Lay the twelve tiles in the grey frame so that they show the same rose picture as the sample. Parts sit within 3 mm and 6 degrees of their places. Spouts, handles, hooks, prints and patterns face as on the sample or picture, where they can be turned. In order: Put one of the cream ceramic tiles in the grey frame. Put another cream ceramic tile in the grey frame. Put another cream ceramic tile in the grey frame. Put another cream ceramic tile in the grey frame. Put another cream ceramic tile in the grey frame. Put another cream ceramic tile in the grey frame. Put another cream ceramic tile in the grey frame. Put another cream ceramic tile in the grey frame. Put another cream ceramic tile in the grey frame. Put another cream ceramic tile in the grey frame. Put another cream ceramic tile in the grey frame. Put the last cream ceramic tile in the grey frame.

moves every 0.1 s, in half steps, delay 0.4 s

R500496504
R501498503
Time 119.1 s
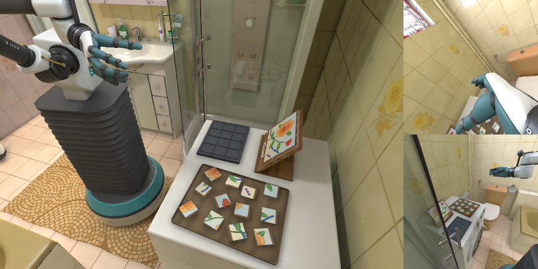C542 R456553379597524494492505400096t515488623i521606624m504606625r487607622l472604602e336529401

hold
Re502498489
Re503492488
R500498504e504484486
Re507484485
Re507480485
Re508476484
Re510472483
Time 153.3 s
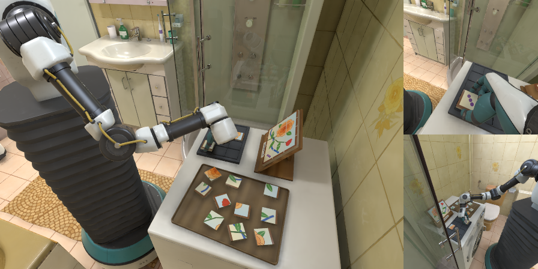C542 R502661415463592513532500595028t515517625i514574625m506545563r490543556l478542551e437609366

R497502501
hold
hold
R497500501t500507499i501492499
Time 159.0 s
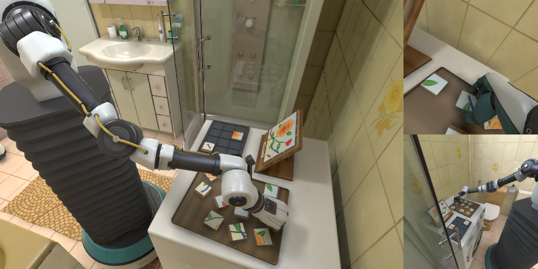C542 R548665338506597523596500472029t515515624i515574625m506544573r490540565l479539559e446595353

R484478526500514496500m500500497r500500497l500500498
R478480536501520491500m500500497r500500497l500500498
R473480547500528488500
R471484555500532488500m500500497r500501498l500501498
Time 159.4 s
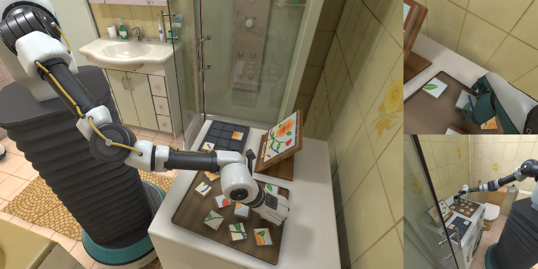C542 R547660339508597522595499470028t515516624i515574625m506544569r490540561l479540555e442595349

R466484566503540488500
R462486577504546486500m500500497r499501498
R453488595507558485500
R447490608508566486500m500501498r499501499l500501499
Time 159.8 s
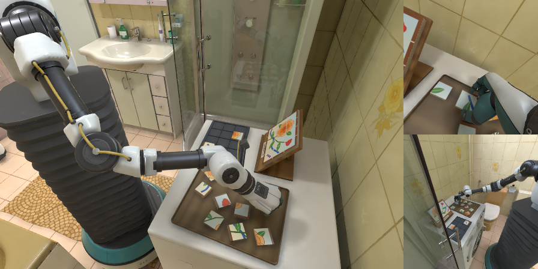C542 R543656346517596520589493455028t515516624i515574625m506544566r491540558l479540553e432600345

R445490616509572489500
R445492619510574495500
R447494620512574500500r500502499
R447498620512574503500
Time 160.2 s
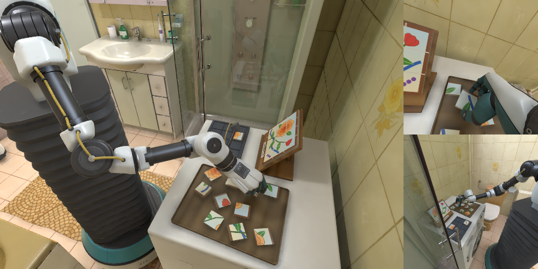C542 R535655362532594515567489427028t515516624i515574625m506544563r490541557l478541552e424611354

R447504620511574509500
R447508620510574514500
R451514618510572518500
R456520609508566521500
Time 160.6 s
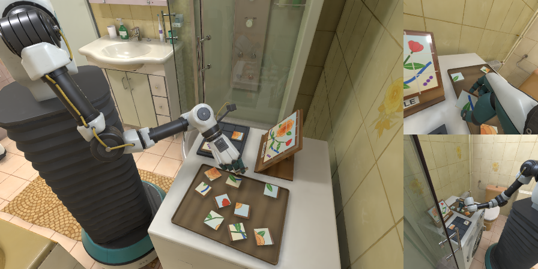C542 R525654384539592504525494403029t515516624i515574625m506545562r490543556l478542551e423620383

R468524579506548518500
R481522547504528512500
R490514517
hold
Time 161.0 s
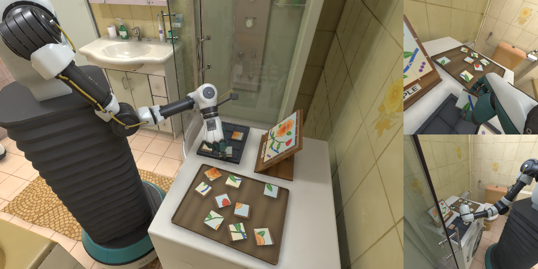C542 R515657405529595493479500402029t515516624i515574625m506545562r490543556l478542551e430616409

hold
R497496501500500500500
hold
R497500501
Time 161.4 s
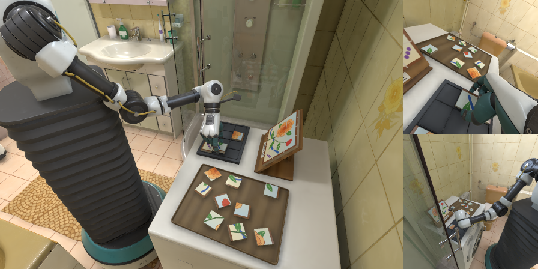C542 R512660411523597492467500406029t515516624i515573625m506545562r490543556l478542551e433612415

R498506499
R498512499
R498512499
R497510501
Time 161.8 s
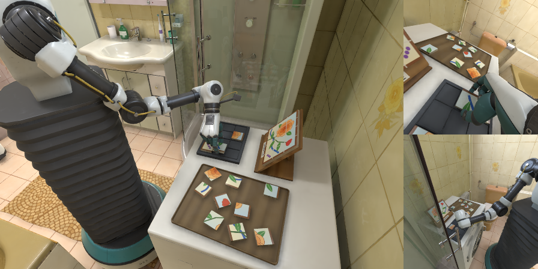C542 R512660411523597492467500406029t515516624i515574625m506545562r490543556l478542551e433612415

hold
hold
R497498501
hold
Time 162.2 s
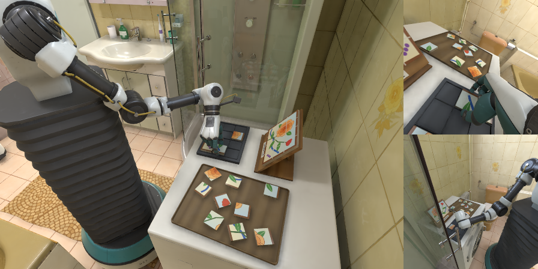C542 R512663410523597492467500406029t515516624i515574625m506545562r490543556l478542551e434612415

Rt500511498i501489498
Rt500504500i500496500
R497500501t500499500i500501500
Rt500497500i500503500
R497496501t500495500i500505500
R497478501t500493500i500508500m500499505r500498504l500499501
R499460497m500499506l501498505
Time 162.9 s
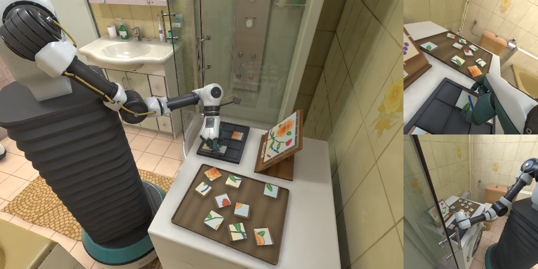C542 R512663410523597492467500406030t515515624i515574625m506545562r490543556l478542551e434612415

R503454483t500499500i500504500m500501507r500498507l500499504
R506466459499502497500i500501500m500500506r500500504l500499503
R510478426498504496500t500502500m500500505r500500502l500500502
R512484397497508493500m500499504r500500502
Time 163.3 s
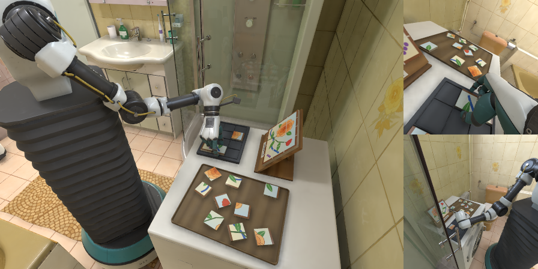C542 R512662410523597492467500406038t515510624i515581625m506544565r490542557l478541552e433613414

R510488384497508493500r500500502l501500502
R505492378497510493500r500500502
R498496381497510493500r500500502l500500502
R491498382497512493500l500500502
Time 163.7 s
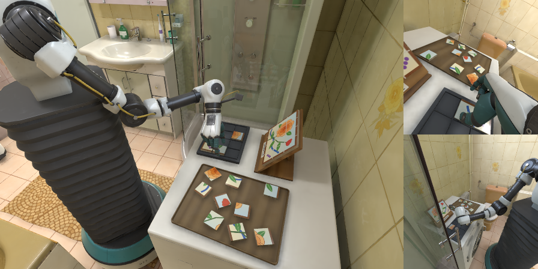C542 R514656401524597491465500406039t515510624i515583625m506544572r490541562l478540556e434614406

R481500382495512492500
R475502384495514492500r500499501
R468506384497514493500
R464508386496516495500
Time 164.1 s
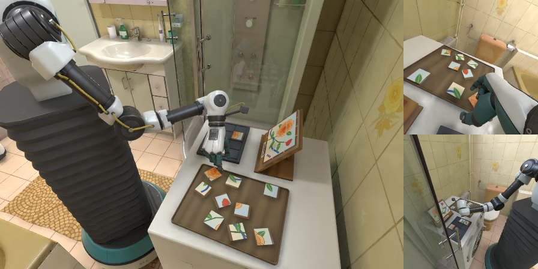C542 R516655378528595488459500409038t515510624i515583625m506544574r490541565l478540558e434616389

R455514390496516495500
R453518398496516495500
R460518424498512496500
R473516453498508496500
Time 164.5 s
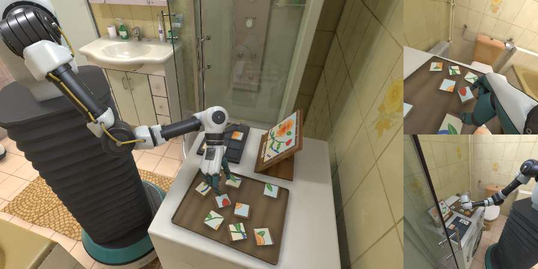C542 R512657355531594483451500413038t515510624i515583625m506544574r490540566l478540559e430614370

R488510481
hold
R499498502
hold
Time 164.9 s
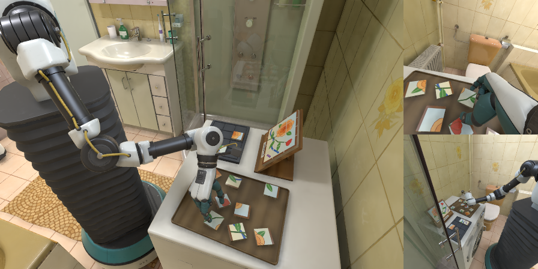C542 R504660337532592478444500417038t515510624i515583625m506544574r490540566l478540559e424611356

hold
R499510502
R501520503
R501524503
